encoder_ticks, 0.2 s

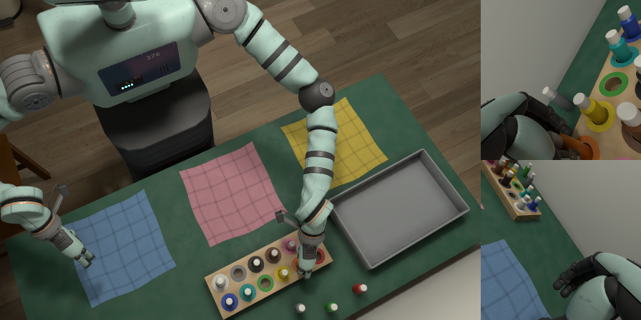R joints 5 71 1 137 81 -85 56, 386 -306 172, 0 0 -100, 97 26 0, 36, tips 13 15 104, 18 64 105, 3 64 105. L joints 63 41 -56 69 75 -55 30, 644 169 73, 1 -1 -100, -91 42 -1, 17, tips 12 -24 104, 18 -52 105, 3 -55 105. Torso joints 255. Base. Camera 682 -45 1152, -32 17 -93, 45 89 1
2102,2854,2061,3603,2974,1082,2687,36,13,15,104,18,64,105,3,64,105,2760,2516,1410,2829,2897,1420,2386,17,12,-24,104,18,-52,105,3,-55,105,255,0,0,2048

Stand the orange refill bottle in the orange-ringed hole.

2102,2854,2061,3603,2974,1082,2687,37,13,14,105,18,64,105,3,64,105,2754,2507,1408,2816,2888,1433,2378,2,13,-32,102,17,-47,104,4,-52,104,255,0,0,2048
